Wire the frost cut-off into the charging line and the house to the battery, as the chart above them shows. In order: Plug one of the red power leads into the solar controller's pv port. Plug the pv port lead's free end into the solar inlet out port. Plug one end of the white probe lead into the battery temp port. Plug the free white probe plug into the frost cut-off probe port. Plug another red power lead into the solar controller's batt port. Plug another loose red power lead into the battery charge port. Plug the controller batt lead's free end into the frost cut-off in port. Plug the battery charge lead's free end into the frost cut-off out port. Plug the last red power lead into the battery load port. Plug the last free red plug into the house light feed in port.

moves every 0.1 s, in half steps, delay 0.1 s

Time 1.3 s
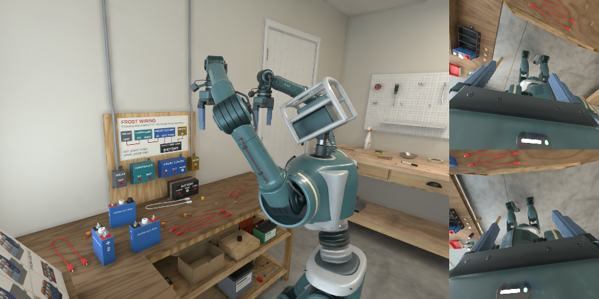C513 R544534526500600499563500577110e612508541 L490529467501600501564499577110e505513404

R500462500e500460500 L500462500e500460500
R500462500e500460500 L500462500e499460498
R500462500e500460500 L500462500e499460498
R500460500e500460500 L500462500e497460499
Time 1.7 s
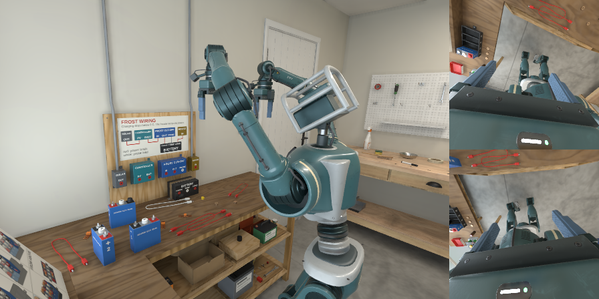C513 R544526526500600499563500577110e612499541 L490520467501600500564499577110e505504404

R500458500e500460500 L500460500e498460501
R500458500e500460500 L500458500e501460502
R500462500e500460500 L500460500e500460500
R500462500e500460500 L500460500e500460500
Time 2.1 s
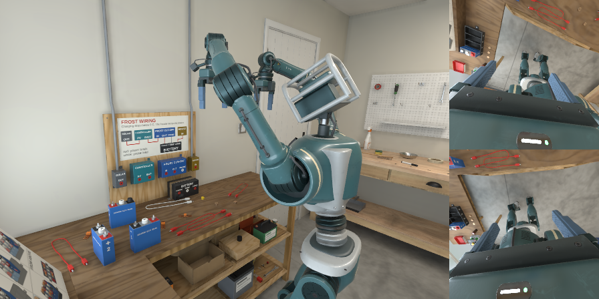C513 R544516526500600499563500577110e612490541 L490511467501600501564499577110e505495404

R500460500e500460500 L500462500e500460500
R500466500e501462502 L500468500e498462496
R500478500e505466504 L500478500e496468493
R500490500e504480503 L500488500e498482496
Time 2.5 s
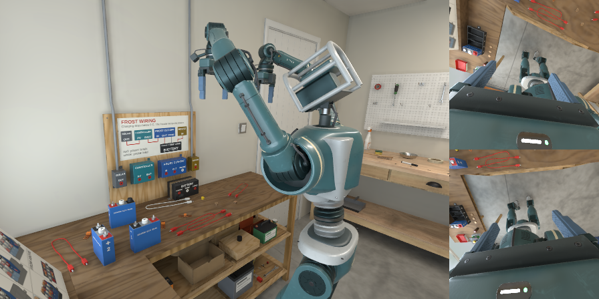C513 R544509525500600499563500577110e613482541 L490504467500600500564499577110e505486403

hold
hold
hold
hold
L500500500 B500501499
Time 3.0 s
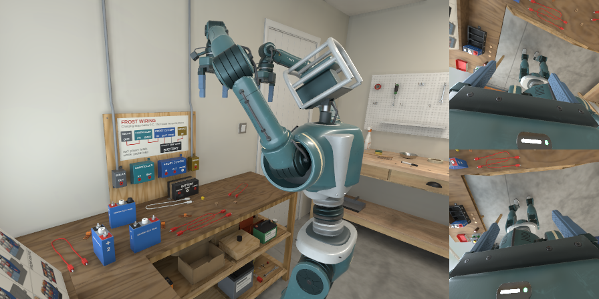C513 R544508526500600499563500577110e613479542 L490503467501600500563499577110e505484403

B503504495
B507508489
L496500500 B512514482
B517520475
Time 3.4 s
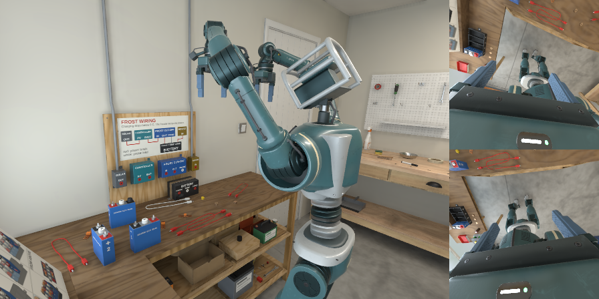C513 R544508526500600499565501576110e612479541 L489503468500600501565499576110e502484404

B521524468
B524527463
B526530459
B528532457
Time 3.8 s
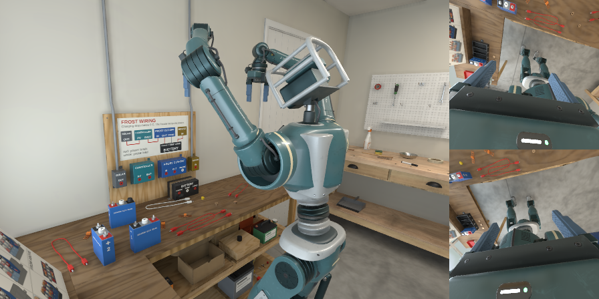C513 R536508528500600499572500569110e607479537 L475503477501600500573499569110e485484410

R498500501 B530534455
B530535454
B530534454
B529533455
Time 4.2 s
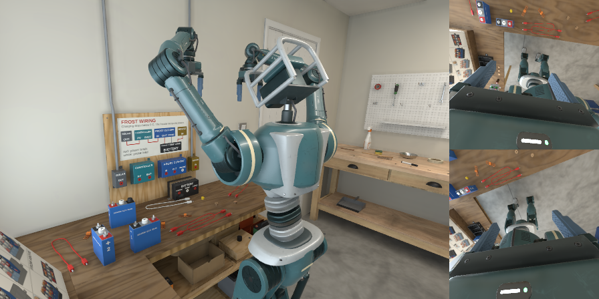C513 R527508533500600499581500558110e599479531 L460503490501600500582499558110e460484423

B528531458
B525528461
B522525466
B518521472
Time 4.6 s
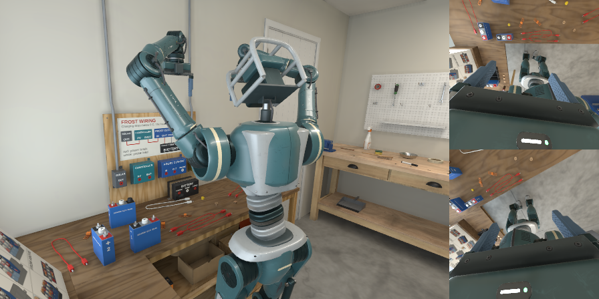C513 R520508538500600499588500547110e591479527 L448503505501600500588499547110e439484438

B514516479
B509511485
B505506492
hold
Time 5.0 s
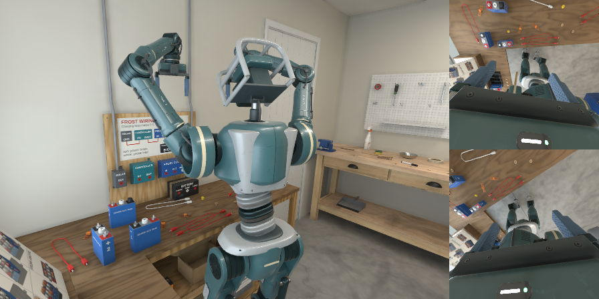C513 R517508541500600499591500542110e587479526 L443503512501600500591499542110e429484447

hold
hold
hold
hold
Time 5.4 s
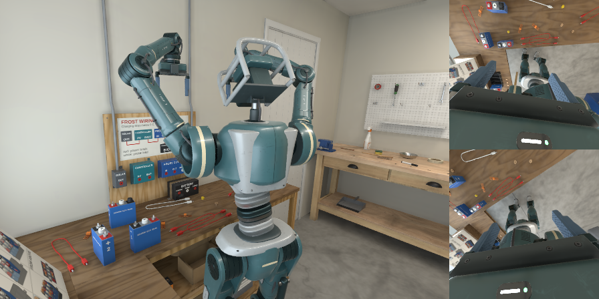C513 R518508541500600499591500542110e586479526 L443503512501600500591499542110e428484448

hold
hold
L504502503501498497500
L507504505
L511506508502498495500
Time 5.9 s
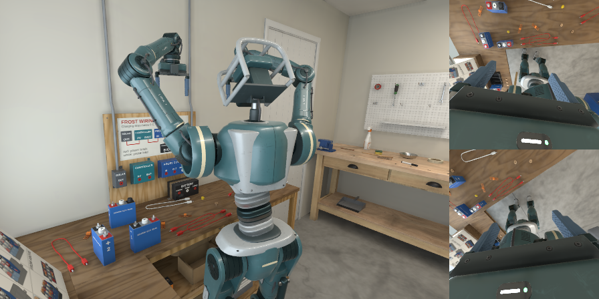C513 R518508541500600499591500542110e586479526 L444503512501600501591498542110e428484448

L515508512502496492500e491508509
L519510515502494490500e489510513
L522512516502492487500e489510513
L525512518504490486500e486512512
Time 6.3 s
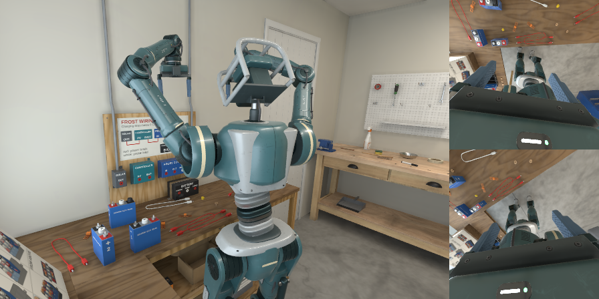C513 R517508541500600499591500542110e586479526 L447505514507600502589493545110e427485450

L530512518503490485500e485514515
L534512518501488481500e483516516
L537512519499486478500e482518517
L542510519500484475500e482520517
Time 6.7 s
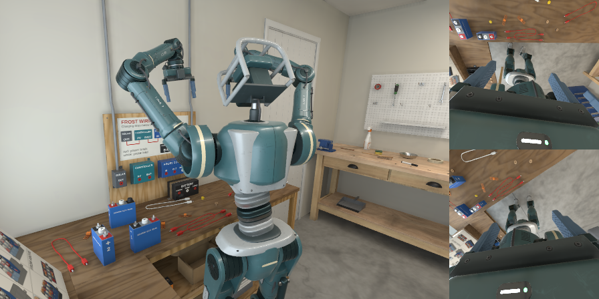C513 R517508541500600499591500542110e586479526 L453507518518598505584482552110e424488453

L544508520499482473500e480522517
L547506516496480471500e478526518
L550502514494480467500e478528518
L552498513490478464500e478530518
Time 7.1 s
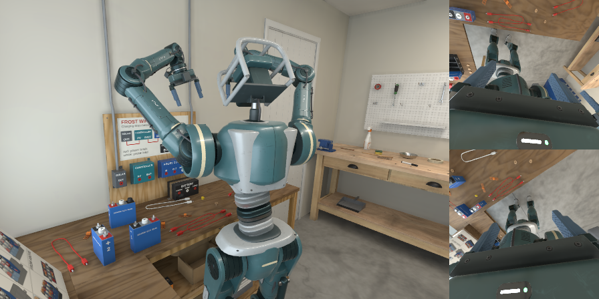C513 R517508541500600499591500542110e586479526 L463509522537593507571467563110e419493457

L550492510487476462500e475534518
L549486508483474459500e473538517
L548480504479474457500e474540516
L546474501476474454500e473542514
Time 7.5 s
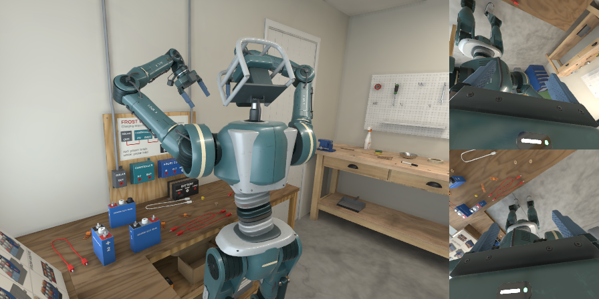C513 R517508541500600499591500542110e586479526 L474508525560580508547457577110e414500461

L542466498470474452500e475544513
L534460496465474451500e474546511
L526452493459474449500e474552511
L519446492454476447500e477550508
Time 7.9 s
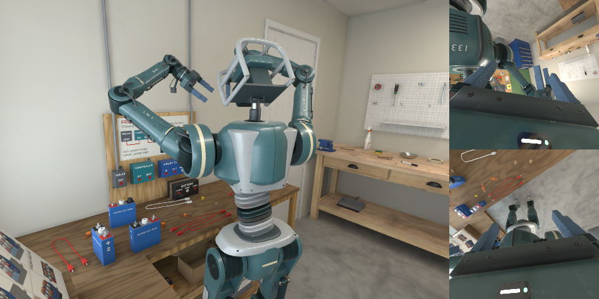C513 R518508541500600499591500542110e586479526 L483500525583555507515465593110e409510464

L509442491449480446500e478552505
L499438489444484446500e479552502
L485432490441486443500e479554500
L473432487436490443500e479560495
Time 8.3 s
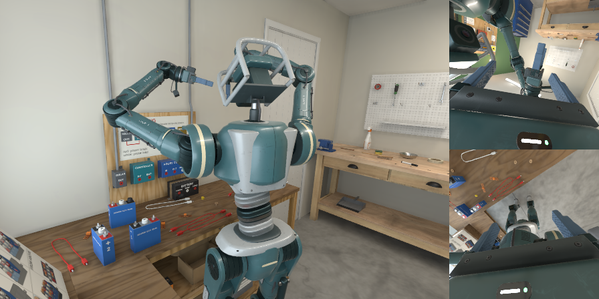C513 R517508541500600499591500542110e586479526 L485488523598520507492502600110e404521465

L461432487433496443500e481562494
L451434488432500441500e483558489
L440436489430506440500e484556483
L431442489430512440500e487552480
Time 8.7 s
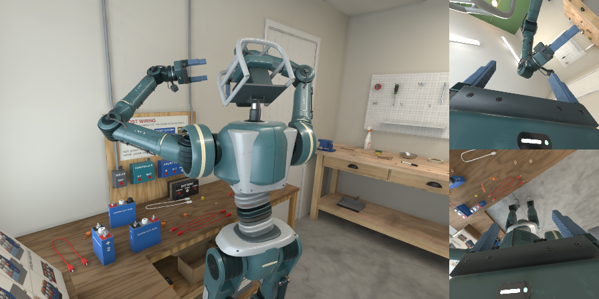C513 R517508541500600499591500542110e586479526 L478475520598486511497546589110e400533463

L422446489431516439500e489556479
L415452489431522439500e491554478
Re501500502 L409460487433526438500e491552471
L407468486435530437500e495550469
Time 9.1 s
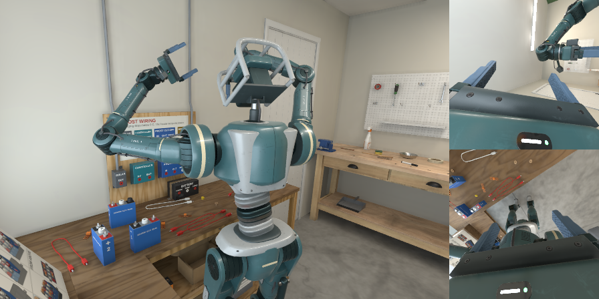C513 R517508541500600499591500542110e586479526 L460461517582447521540579546110e397545458

L405476487439536435500e497546468
L405484487443540435500e497540461
L408490488445542434500e499536460
L413496485447544435500e501534459
